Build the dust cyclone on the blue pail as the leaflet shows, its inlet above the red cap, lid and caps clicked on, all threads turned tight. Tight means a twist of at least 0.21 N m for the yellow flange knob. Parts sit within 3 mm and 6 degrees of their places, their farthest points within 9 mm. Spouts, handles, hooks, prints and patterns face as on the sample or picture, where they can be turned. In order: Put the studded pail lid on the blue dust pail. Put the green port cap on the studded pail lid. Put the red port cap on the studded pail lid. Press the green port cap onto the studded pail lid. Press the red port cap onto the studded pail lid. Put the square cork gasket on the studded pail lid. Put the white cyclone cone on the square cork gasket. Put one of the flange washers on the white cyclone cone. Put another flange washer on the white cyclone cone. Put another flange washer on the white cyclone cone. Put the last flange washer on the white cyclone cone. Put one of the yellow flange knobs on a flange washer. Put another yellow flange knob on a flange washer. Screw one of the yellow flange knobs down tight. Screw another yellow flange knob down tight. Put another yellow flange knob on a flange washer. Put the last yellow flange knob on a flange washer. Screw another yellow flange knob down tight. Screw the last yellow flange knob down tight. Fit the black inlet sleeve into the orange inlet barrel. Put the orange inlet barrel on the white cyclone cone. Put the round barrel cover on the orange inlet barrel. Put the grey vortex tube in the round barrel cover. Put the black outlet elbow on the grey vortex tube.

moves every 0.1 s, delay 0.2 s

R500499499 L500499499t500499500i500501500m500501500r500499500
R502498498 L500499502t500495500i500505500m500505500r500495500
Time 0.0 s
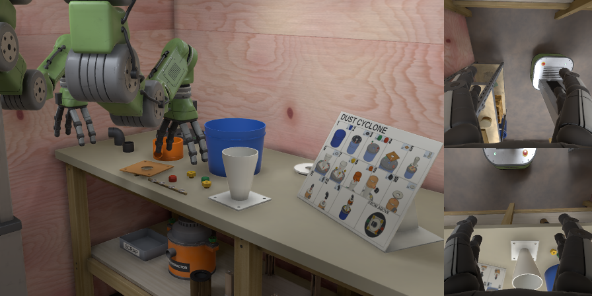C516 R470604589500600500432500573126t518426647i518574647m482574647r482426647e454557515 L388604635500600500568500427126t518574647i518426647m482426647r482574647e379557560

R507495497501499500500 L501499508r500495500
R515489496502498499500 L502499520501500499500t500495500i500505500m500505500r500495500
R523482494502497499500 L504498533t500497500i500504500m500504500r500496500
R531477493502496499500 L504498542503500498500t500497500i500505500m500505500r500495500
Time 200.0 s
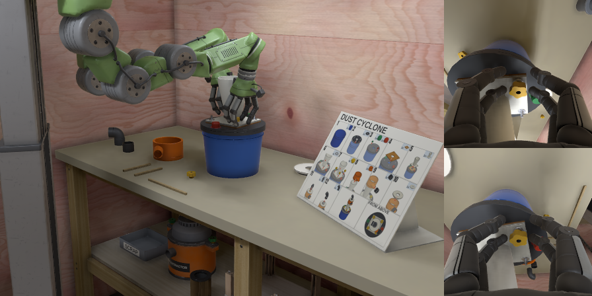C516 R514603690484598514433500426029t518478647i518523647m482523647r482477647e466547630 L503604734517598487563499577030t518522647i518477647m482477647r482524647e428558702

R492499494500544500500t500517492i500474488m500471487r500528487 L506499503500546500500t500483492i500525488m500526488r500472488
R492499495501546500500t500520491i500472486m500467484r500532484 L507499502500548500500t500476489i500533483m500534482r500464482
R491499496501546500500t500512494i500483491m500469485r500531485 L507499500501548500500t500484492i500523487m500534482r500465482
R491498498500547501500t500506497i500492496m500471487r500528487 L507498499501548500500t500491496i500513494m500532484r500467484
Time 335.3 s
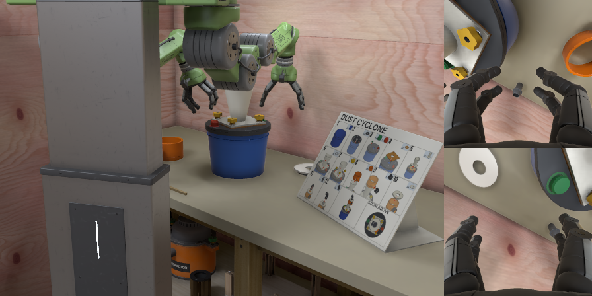C516 R555598733501598520402497521126t518427647i518574647m482574647r482426647e523541649 L482602739535593511411530533056t519536646i518464647m482465646r482536646e425553663

Re500520505 L496509510492466493500e499527504
R498499498 L496510510492466492500
R498499499500500500500 L496512510492465491500
L497511511492466490500
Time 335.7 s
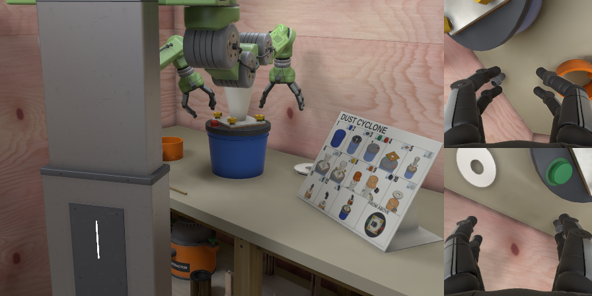C516 R555598735505598520404499527126t518426646i518574647m482574647r482427647e521541651 L480607745537591520413541474056t519536646i518464647m482465646r482536646e424561663

L497512510492466489500
L497511510492467489500
L498511509491467489500
L499512509491467488500
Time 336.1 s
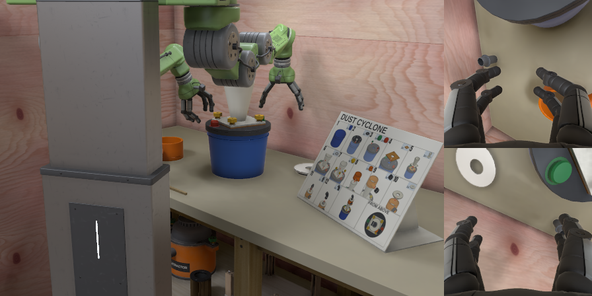C516 R555599735504598520404499527126t518426646i518574647m482574647r482427647e521540651 L479612750539588528445546430056t519536646i518464647m482465646r482536646e422564662

L499512509492467487500
L498512509492467486500
L499512508492468486500
L500513508492468485500
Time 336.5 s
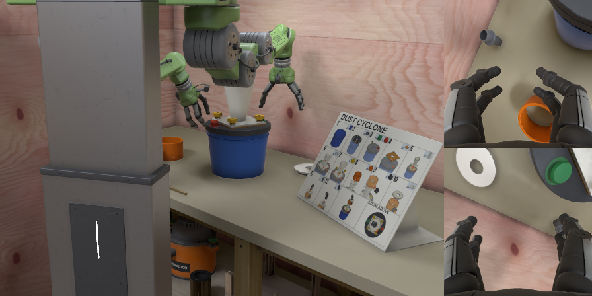C516 R555599735504598520404499527126t518426646i518574647m482574647r482427647e521540651 L479618755539585535495540409056t519536646i518464647m482465646r482536646e422566662

L500514508492468484500
L500514509492469484500
L501513509492470484500
L501513508493471484500
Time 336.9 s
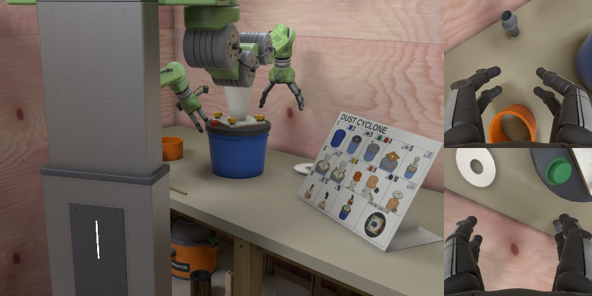C516 R555599735504598520404499527126t518426646i518574647m482574647r482427647e521540651 L479623759540581543540526412056t519536646i518464647m482465646r482536646e422567662

L501511507494474485500
L501508504496482488500
L500504502498489492500
L499502500499495497500
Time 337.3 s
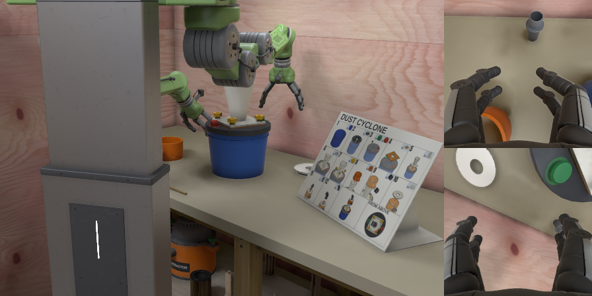C516 R555599735504598520404499527126t518426646i518574647m482574647r482427647e521540651 L481629763539577550577503436056t519536646i518464647m482465646r482536646e423569662

L499500499500498499500
hold
L499499499
hold
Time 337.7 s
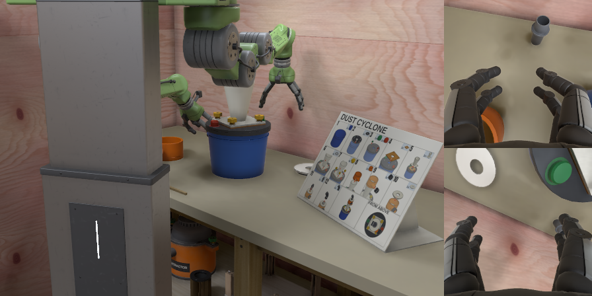C516 R555599735504598520404499527126t518426646i518574647m482574647r482427647e521540651 L481629764539576552580500440056t519536646i518464647m482465646r482536646e423570662

hold
R499499497
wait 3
R498496497 L499497499
R498490497e500491501 L499491499e501490503
